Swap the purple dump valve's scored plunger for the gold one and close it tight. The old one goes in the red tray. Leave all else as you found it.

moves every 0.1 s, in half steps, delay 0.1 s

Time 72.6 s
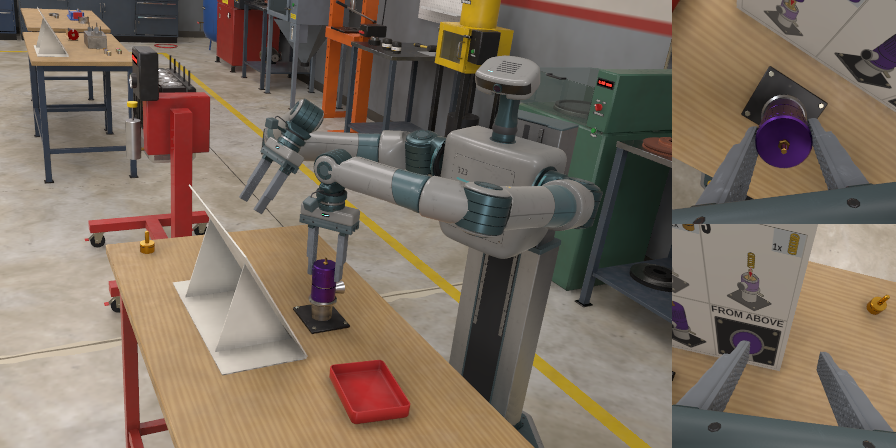C522 R460661664453584472449500586079e472644754 L510682613500600500402500521057e586617575

L502498501500354500500
L502498501500392500500
hold
hold
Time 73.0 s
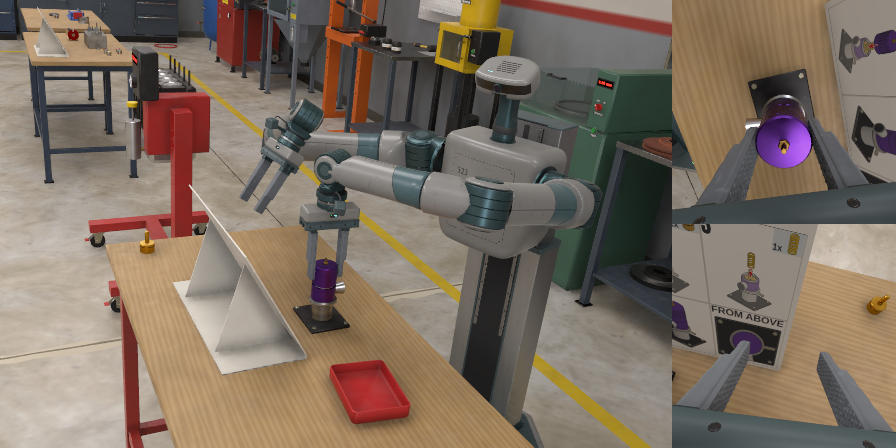C522 R460661664453584472449500586079e472644754 L510682613500600500409500458057e586615575

hold
hold
hold
L502498501500500500515
hold
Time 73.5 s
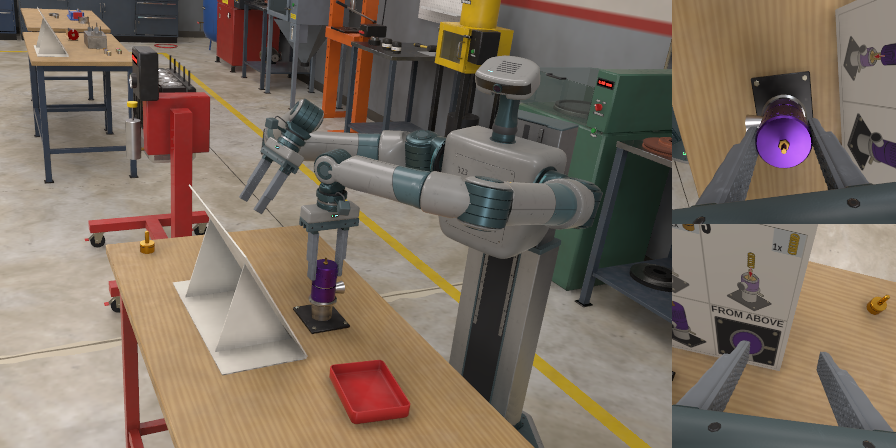C522 R460661664453584472449500586079e472644754 L510682613500600500411500455057e586614575

hold
hold
L504498499500526500500
L504498499500570500500
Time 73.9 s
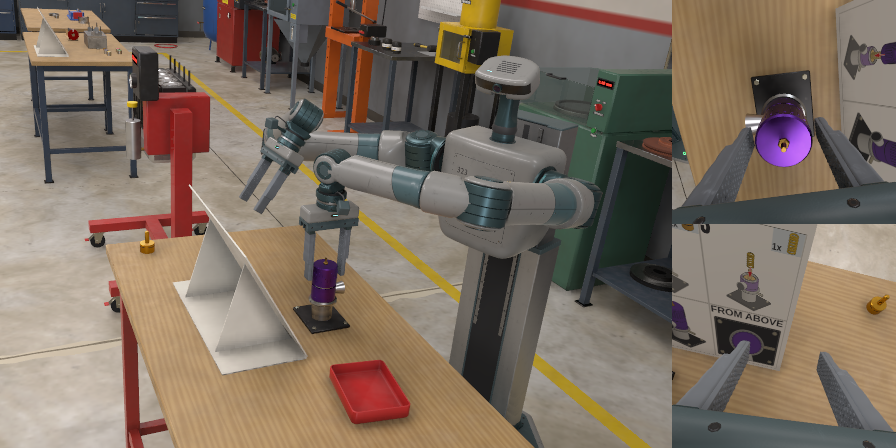C522 R460661664453584472449500586079e472644754 L510682613500600500411500455072e586614575

L504498499500612500500
L504498499500638500500
L504498499501648502500
L502498499501652502500
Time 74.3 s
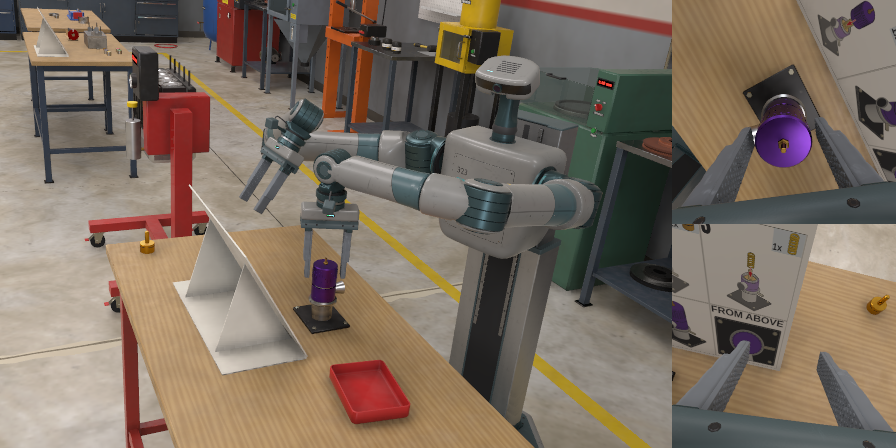C522 R460661664453584472449500586079e472644754 L510682613501600500401501511072e586617575

L502498499501654502500
L502498499500654500500
L502500501500654500500
L502498501500652500500
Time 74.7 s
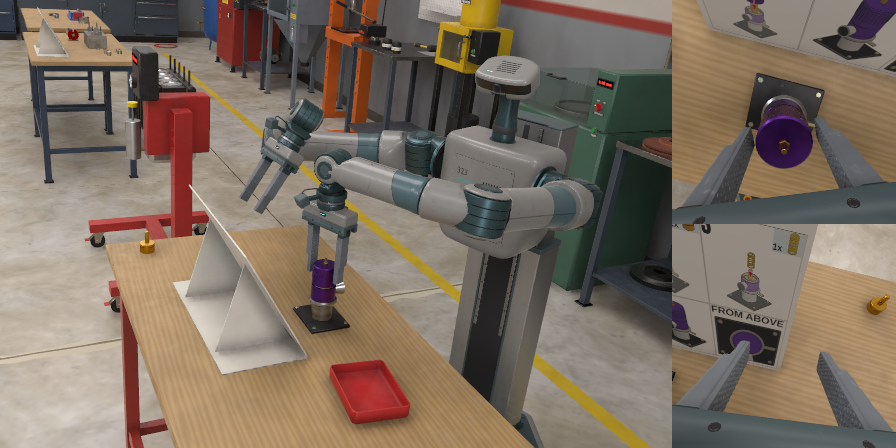C522 R460661664453584472449500586079e472644754 L510682613500600500442500581072e586620574

L504498501500652500500
L504498501501652502500
L504498501501654502500
L502498499501654502500
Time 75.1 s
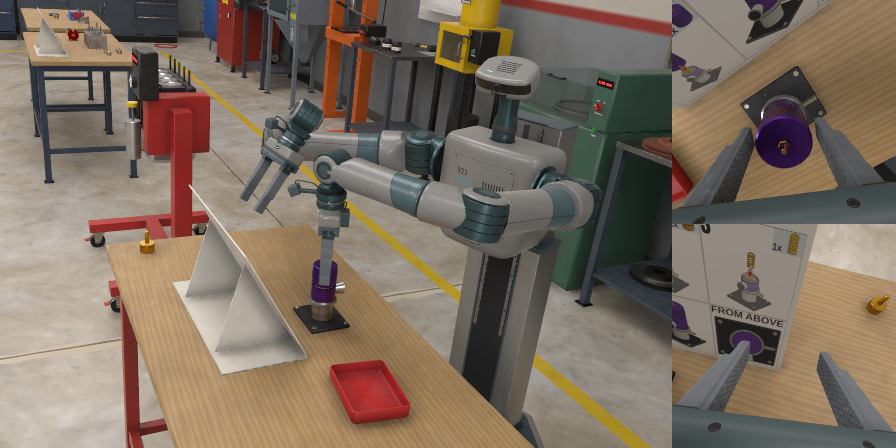C522 R460661664453584472449500586079e472644754 L510682613500600500521500598072e585622574

L502498499500654500500
L502498499500652500500
L502498501500652500500
L504498501500652500500
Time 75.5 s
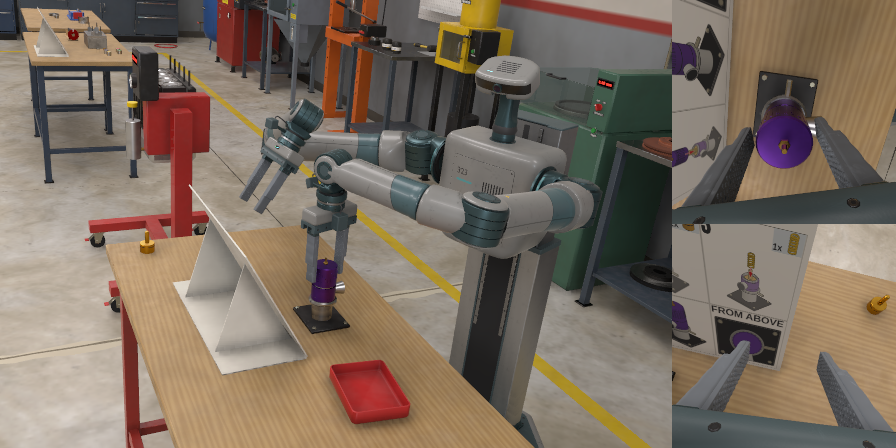C522 R460661664453584472449500586079e472644754 L510682613500600500587500550072e585624574

L504498501500654500500
L504498499500654500500
L502498499500654500500
L502498499500654500500
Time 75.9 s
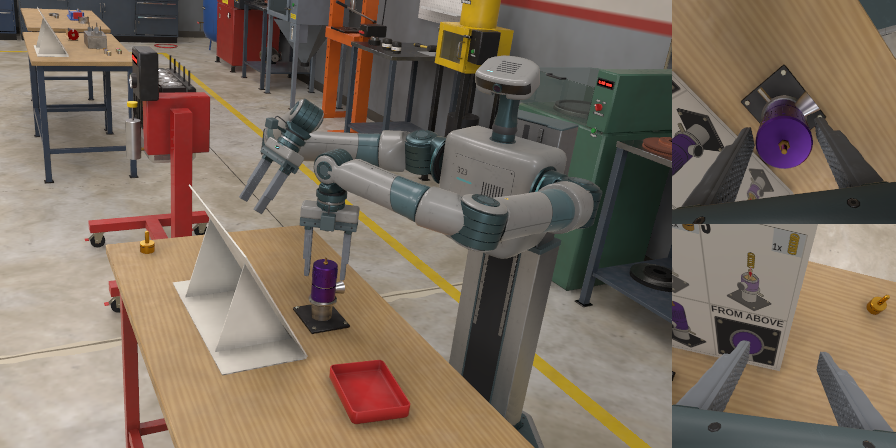C522 R460661664453584472449500586079e472644754 L510682613500600500595500469072e585625574

L502498501500652500500
L504498501500652500500
L504498501501628502500
L504498499501584502500
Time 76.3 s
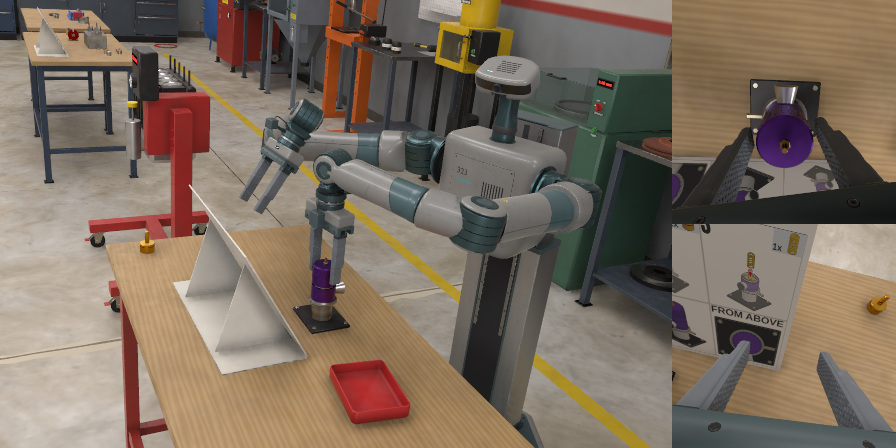C522 R460661664453584472449500586079e472644754 L510682613500600500541500409072e585626574

hold
hold
L502498501498504501460
L502498501498500501460
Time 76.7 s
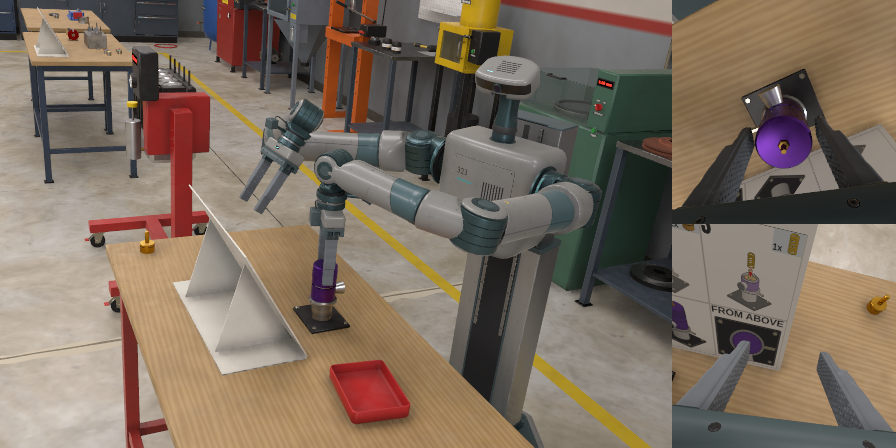C522 R460661664453584472449500586079e472644754 L510682613500600500515500401071e585627574

L502498501500500500460
L502498501500500500490
L502498501500476500490
L502498501500430500490
L502498501500388500500
